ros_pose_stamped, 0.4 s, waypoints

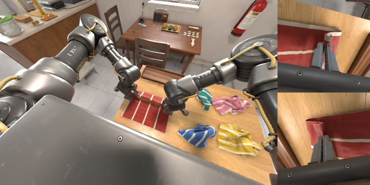R 433 -59 914, 39 0 -92, -92 0 -39, 2. L 432 191 913, 39 0 -92, 92 0 39, 7. Base. Camera 115 26 1495, 50 20 -84, 37 -93 0
right_pose: {position: {x: 0.4330, y: -0.0587, z: 0.9137}, orientation: {x: -0.695, y: 0.692, z: -0.140, w: 0.141}}
right_gripper: {position: 0.0019}
left_pose: {position: {x: 0.4321, y: 0.1911, z: 0.9128}, orientation: {x: 0.693, y: 0.694, z: 0.141, w: 0.139}}
left_gripper: {position: 0.0066}
base: {forward: 0.0000, left: 0.0000, turn_left: 0.000}

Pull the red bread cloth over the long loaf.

right_pose: {position: {x: 0.4114, y: -0.0587, z: 0.9007}, orientation: {x: -0.703, y: 0.700, z: -0.091, w: 0.091}}
right_gripper: {position: 0.0000}
left_pose: {position: {x: 0.4111, y: 0.1914, z: 0.9000}, orientation: {x: 0.701, y: 0.701, z: 0.094, w: 0.091}}
left_gripper: {position: 0.0041}
base: {forward: -0.0001, left: 0.0000, turn_left: 0.000}
